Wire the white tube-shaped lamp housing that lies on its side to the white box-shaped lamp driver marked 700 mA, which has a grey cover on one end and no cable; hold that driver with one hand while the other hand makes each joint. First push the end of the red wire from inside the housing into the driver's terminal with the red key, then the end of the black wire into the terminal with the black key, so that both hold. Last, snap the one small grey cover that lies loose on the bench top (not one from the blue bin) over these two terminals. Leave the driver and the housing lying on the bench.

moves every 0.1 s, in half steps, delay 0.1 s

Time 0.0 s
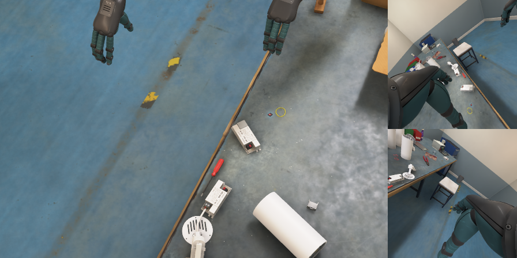C561 R432782470500600501454500411096t515488623i521606624m504606625r487607622e376732555 L535768465500600501546499589096t515512623i521394624m504394625r487393622e600777531

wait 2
L497502499
L494502496501502502500
L490504491501502504500e496504493
L485506488503504508500e493508492
L480510486503504508500e490510489
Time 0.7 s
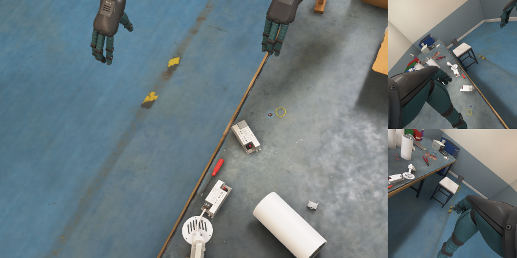C561 R432782470500600501454500411096t515488623i521606624m504606625r487607622e376732555 L534769463498600501547500588096t515512623i521394624m504394625r487393622e599777530

L475512483503506509500e487510485
L471512478504506511500e485510482
L466514475504508511500e485510480
L461516473504508511500e482510479
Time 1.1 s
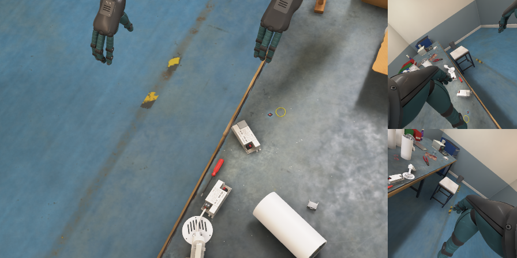C561 R432782470500600501454500411096t515488623i521606624m504606625r487607622e376732555 L528771460492600504551501586096t515512623i521394624m504394625r487393622e597779526

L457518472504508513500e479510475
L450520470505508515500e479510475
L446520470507510515500e475510470
L441520469504510513500e472508467
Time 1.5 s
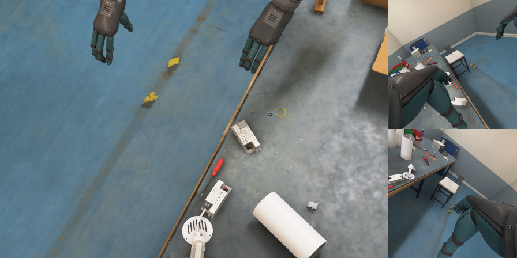C561 R432782470500600501454500411096t515488623i521606624m504606625r487607622e376732555 L519775455483598509555502583096t515512623i521394624m504394625r487393622e593780521

L437520469504512513500e470506466
L432522468504512513500
L430520467504510513500
L428522467504510511500e468498462
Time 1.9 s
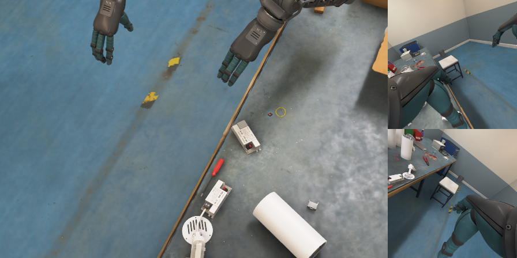C561 R432782470500600501454500411096t515488623i521606624m504606625r487607622e376732555 L506779448476596515562504579096t515512623i521394624m504394625r487393622e586781514

L425522471503510509500e470490462
L427522470503510508500e470486462
L427522470500508506500e466484463
L427524470499508504500e466480463
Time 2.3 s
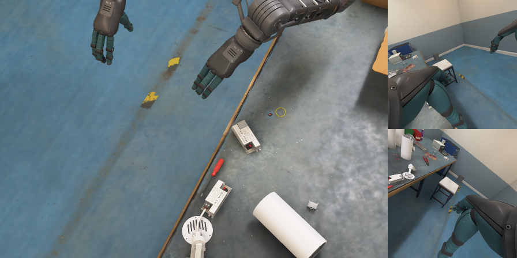C561 R432782470500600501454500411096t515488623i521606624m504606625r487607622e376732555 L492783443472594519566505575096t515512623i521394624m504394625r487393622e581779507

L431524470499506503500e466476463
L437524469498506501500e469472464
L443522469496504499500e470470466
L449520467495504497500e471468470
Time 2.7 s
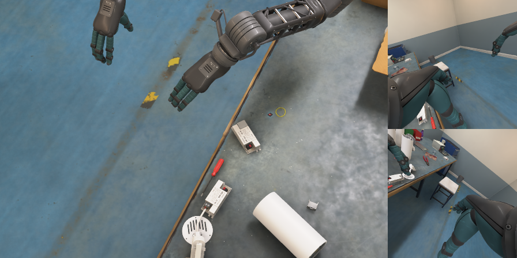C561 R432782470500600501454500411096t515488623i521606624m504606625r487607622e376732555 L477789436471594520570506571096t515512623i521394624m504394625r487393622e572773498

L454520465492502496500e473464471
L462518462492500496500e477460474
L472518461492498494500e477462476
L480514458489498493500e478458478
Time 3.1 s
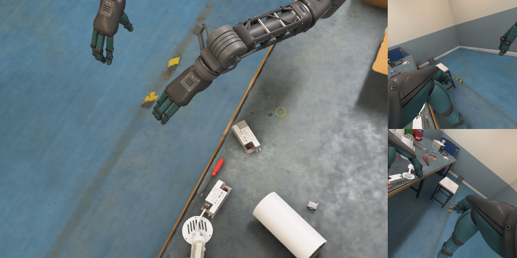C561 R432782470500600501454500411096t515488623i521606624m504606625r487607622e376732555 L468793429474595516571508570096t515512623i521394624m504394625r487393622e567766492

L487512456489498491500e482460483
L495508455489496491500e485460486
L501506453489496491500e485462488
L507502453487496492500e488460489
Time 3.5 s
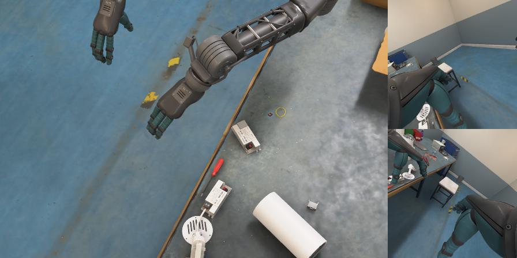C561 R432782470500600501454500411096t515488623i521606624m504606625r487607622e376732555 L467795421479597509571508570096t515512623i521394624m504394625r487393622e564760490

L512498454487494492500e491462492
L515494457487494494500e491464492
L516494459489494493500e492472496
L519492462489496493500e495472497
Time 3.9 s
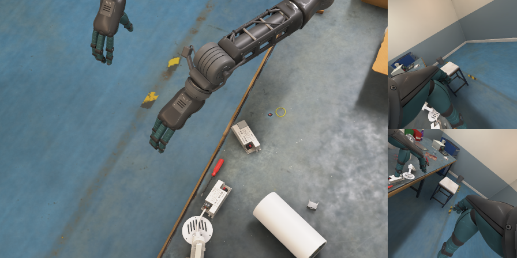C561 R432782470500600501454500411096t515488623i521606624m504606625r487607622e376732555 L469795410485599499568511572096t515512623i521394624m504394625r487393622e561751487

L520492466489496493500e494474496
L520490470490496495500e499476496
L517492475492496496500e496484499
L513492481495496497500e498484501
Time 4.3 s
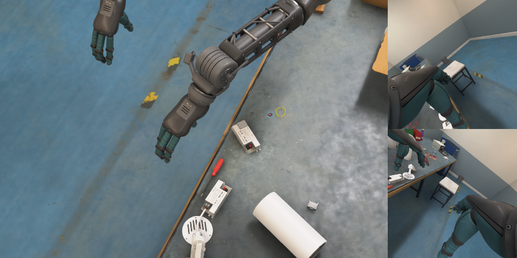C561 R432782470500600501454500411096t515488623i521606624m504606625r487607622e376732555 L474793403489599492567513573096t515512623i521394624m504394625r487393622e560746487

L508494487497498497500
L504496492
hold
hold
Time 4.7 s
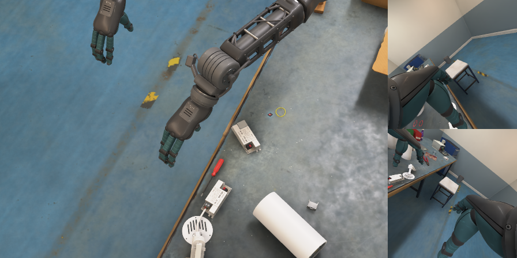C561 R432782470500600501454500411096t515488623i521606624m504606625r487607622e376732555 L475792400491599490566514574096t515512623i521394624m504394625r487393622e559745487

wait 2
R504502499499500496500
R510506499499502492500
R516510499497504486500
R525512498497506480500e499510498 L502500499
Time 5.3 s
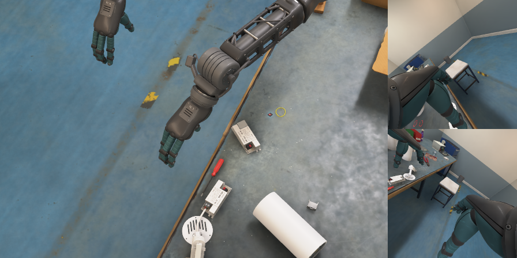C561 R433782470502600500453501412096t515488623i521606624m504606625r487607622e376733555 L475792401491599490566514574096t515512623i521394624m504394625r487393622e559745487

R531516498497508473500e494512502
R537518498497510467500e497514499
R546518499497514461500e496522499
R552516499498516456500e496526499
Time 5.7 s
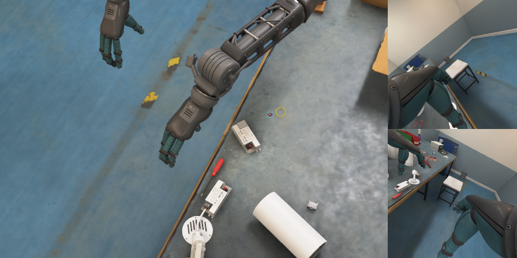C561 R441786470523597497449509415096t515488623i521606624m504606625r487607622e375736555 L475792400491599490566514574096t515512623i521394624m504394625r487393622e559745487

R557518500500518449500e491532503
R561514500502520442500e491536503
R564510502504524437500e492536503
R566504503509528432500e489540506
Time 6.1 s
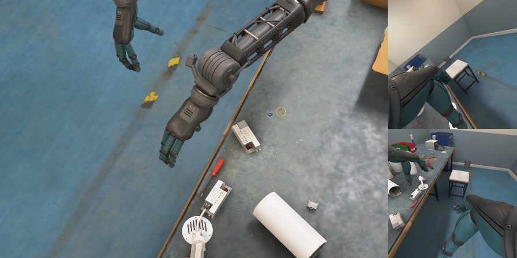C561 R453788469551586492445526421096t515488623i521606624m504606625r487607622e374741555 L475792400491599490566513574096t515512623i521394624m504394625r487393622e559745487

R566498503511530427500e493544504
R565492504516532423500e492546507
R561486505521534419500e491544510
R554480505528536413500e491550511
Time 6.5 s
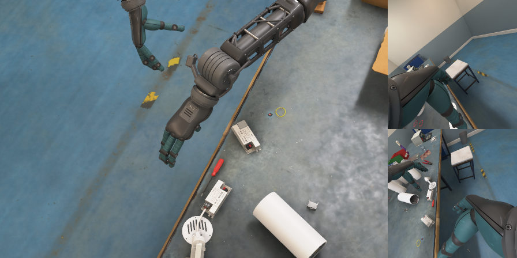C561 R469786469586547482453562438096t515488623i521606624m504606625r487607622e372752556 L475792400491599490566513574096t515512623i521394624m504394625r487393622e559745487

R546472504533536409500e492552513
R537468502538536407500e492554515
R530464501545534402500e495554516
R522458501552532396500e499554515
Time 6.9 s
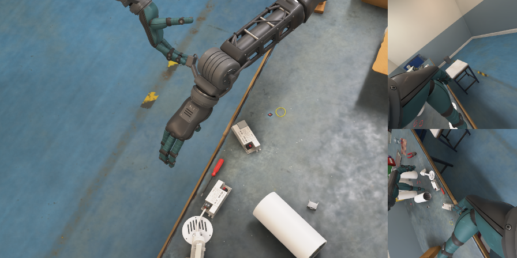C561 R478779469592494462491593465096t515488623i521606624m504606625r487607622e371762559 L475792400491599490566514574096t515512623i521394624m504394625r487393622e559745487

R512454498560530389500e498552518
R501450496570528382500e501550516
R492448488576524375500e504544513
R479454482579522372500
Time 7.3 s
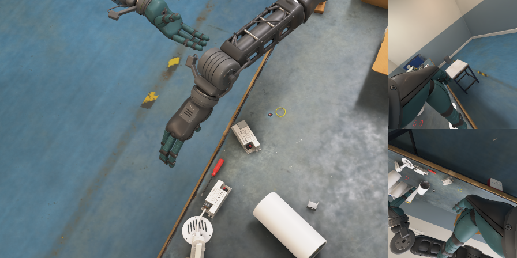C561 R479767467558455432561579500096t515488623i521606624m504606625r487607622e371772562 L475792401491599490566513574096t515512623i521394624m504394625r487393622e559745487

R467466471580522374500e511534507
R454478465577522377500e513532506
R444486458574524380500e514528504
R433492451569526384500e513522500
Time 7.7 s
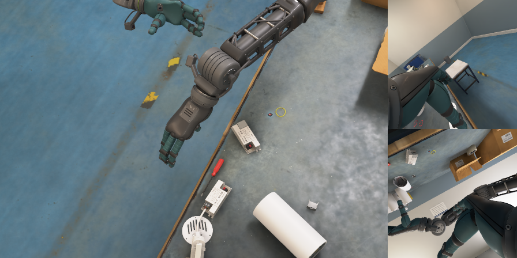C561 R469762460508471405600499509096t515488623i521606624m504606625r487607622e373777563 L475792400491599490566514574096t515512623i521394624m504394625r487393622e559745487

R424496450562528388500e513514496
R420496449557532394500e515508493
R421502455554532397500e516504490
R427512464552534402500e516502490
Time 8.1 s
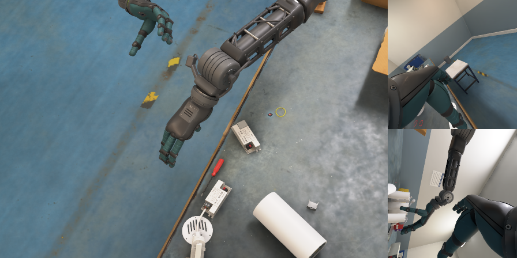C561 R453763450483519403569432474096t515488623i521606624m504606625r487607622e376779562 L475792401491599490566514574096t515512623i521394624m504394625r487393622e559745487

R430526475548536406500e514502491
R436536486548536406500e515506493
R439548495548540404500e513510496
R444554508548542404500e513514500
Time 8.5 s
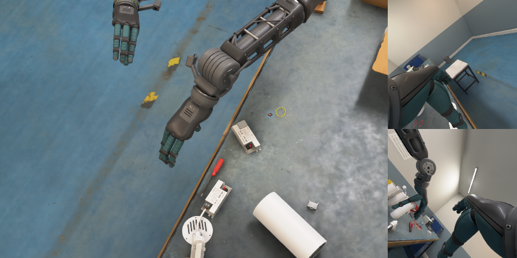C561 R441769446487557419513420442096t515488623i521606624m504606625r487607622e378780561 L475792400491599490566514574096t515512623i521394624m504394625r487393622e559745487

R448560520545546407500e509518503
R453560529541546414500e509522508
R459558535536546425500e507522508
R466552537533544434500e507520508
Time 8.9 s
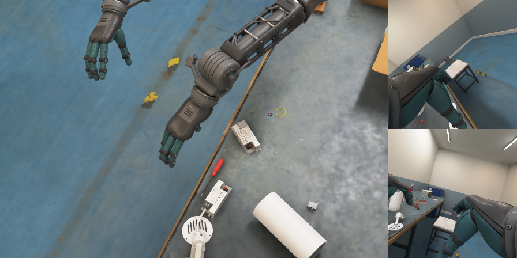C561 R430783451515581443442460429096t515488623i521606624m504606625r487607622e380785562 L475792400491599490566514574096t515512623i521394624m504394625r487393622e559745487

R470548537531542443500e507520508
R477542537530538450500e507518508
R481536536526536459500e506514506
R486532532523530467500e504512505
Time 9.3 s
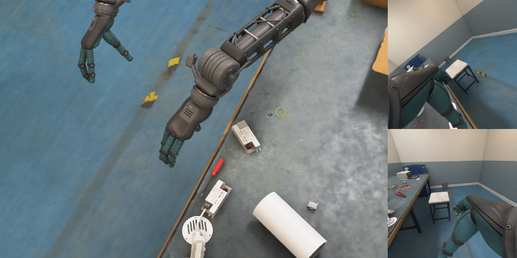C561 R425793460533582453416502445096t515488623i521606624m504606625r487607622e381789564 L475792400491599490566514574096t515512623i521394624m504394625r487393622e559745487

R489526529520526472500e504510505
R491520524518522477500e504508505
R494516521513516483500e503506503
R496512514509510489500
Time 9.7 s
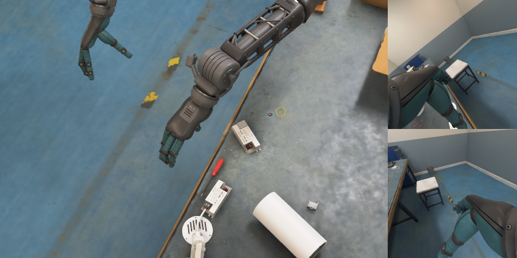C561 R423798466540581457410525463096t515488623i521606624m504606625r487607622e382791565 L475792400491599490566514574096t515512623i521394624m504394625r487393622e559745487

R496506508504506494500
R499502503
R500500500
hold
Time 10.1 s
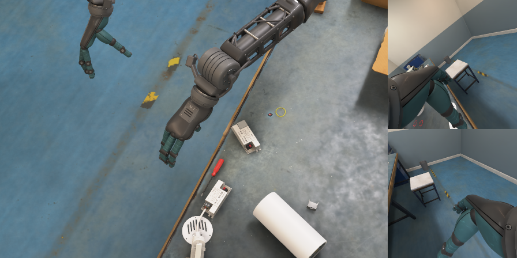C561 R423799467542581458410529467096t515488623i521606624m504606625r487607622e382792566 L475792400491599490566514574096t515512623i521394624m504394625r487393622e559745487

hold
B500502500
B500508500
B500518500
R504500499502500499500 B499529500
B499539500
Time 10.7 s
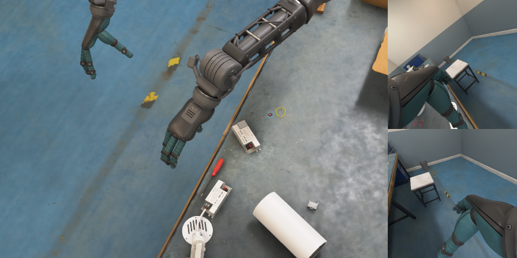C561 R425799466541581458410529467096t515488623i521606624m504606625r487607622e385792564 L477792399491599490566514574096t515512623i521394624m504394625r487393622e562745485

R506500498500500500500 B500547500
B500555500
B499561500
B498567500
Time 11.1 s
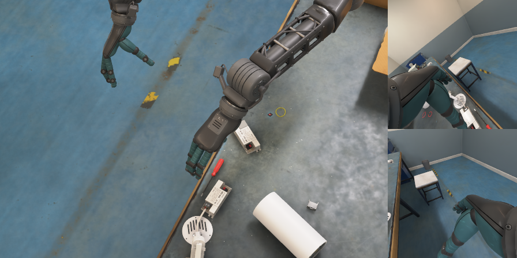C561 R441799458542581458410529467096t515488623i521606624m504606625r487607622e401792556 L494792391491599490566514574096t515512623i521394624m504394625r487393622e578745477

B499570500
B499573500
B499574500
B499574500
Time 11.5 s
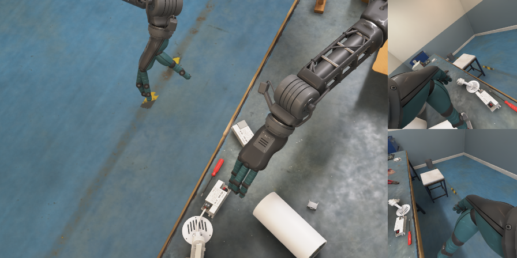C561 R470799443542581458410529467096t515488623i521606624m504606625r487607622e433791540 L522792377491599490566514574096t515512623i521394624m504394625r487393622e610745462

B499573500
R500500500 B499570500
B499565500
B499559500
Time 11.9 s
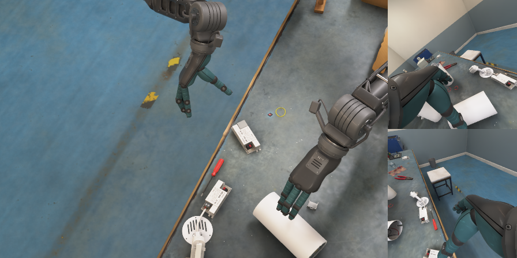C561 R493799432542581458410529467096t515488623i521606624m504606625r487607622e452792530 L546792365491599490566513574096t515512623i521394624m504394625r487393622e630745452

B499552500
B500545500
B500536501
B499527501
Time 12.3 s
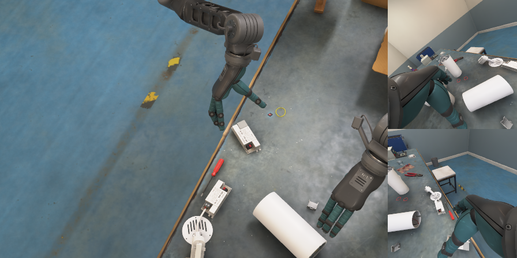C561 R515799421542581458410529467096t515488623i521606624m504606625r487607622e475792519 L567792355491599490566513574096t515512623i521394624m504394625r487393622e652745440

B499516500
B500507498
B500501487
B500499471
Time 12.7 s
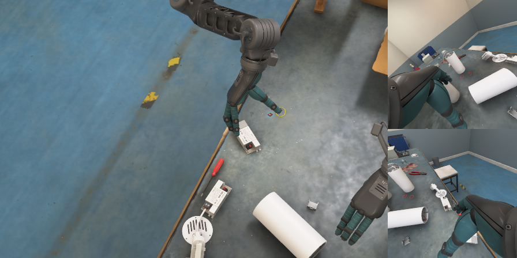C561 R520799419542581458410529467096t515488623i521606624m504606625r487607622e479792518 L572792352491599490566513574096t515512623i521394624m504394625r487393622e655745438

B500499458
B500500458
B500501470
hold
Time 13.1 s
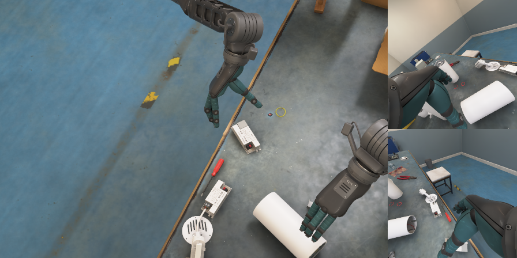C561 R505799426537581454407529477096t515488623i521606624m504606625r487607622e475792529 L550792354490599491574513566096t515512623i521394624m504394625r487393622e642745430

hold
hold
hold
hold
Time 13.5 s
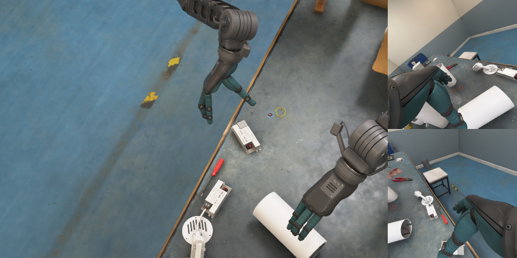C561 R505799427536581454407529478096t515488623i521606624m504606625r487607622e475792529 L549792354490599491574513565096t515512623i521394624m504394625r487393622e642745430

hold
hold
L500522500
L496548499
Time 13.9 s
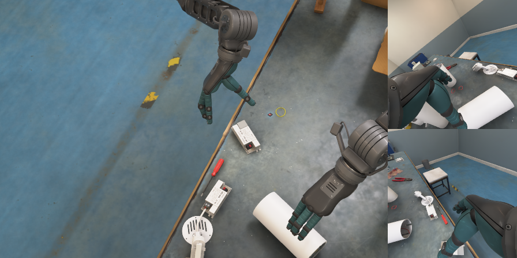C561 R504799427536581454407529478096t515488623i521606624m504606625r487607622e475792529 L548792354490599491574514565096t515512623i521394624m504394625r487393622e642745430

L494576500500498500500
L491588499
L492596496
L492596496e478532497
